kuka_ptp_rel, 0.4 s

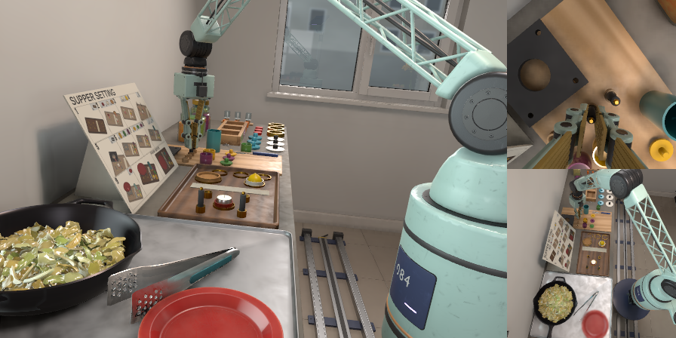R joints 57 55 75 0 51 2, 542 -797 60, 0 0 -100, -86 -51 0, 13. Torso joints 145. Base. Camera 596 599 385, -20 -94 -28, -98 18 9

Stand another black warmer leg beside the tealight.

PTP_REL {A1 0.00, A2 -0.50, A3 -0.15, A4 0.00, A5 0.64, A6 0.00}
GRIP(8.3)
